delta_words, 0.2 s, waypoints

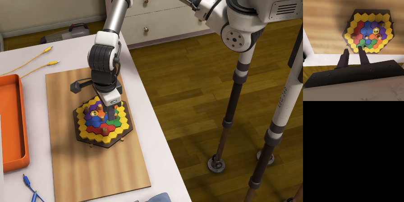R -134 884 751, -1 100 0, -47 -1 89, 29. Base. Camera 1766, 0 74 67, 100 0 0

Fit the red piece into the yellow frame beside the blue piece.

R right 17 up 27 away 4 open 40 B500500500
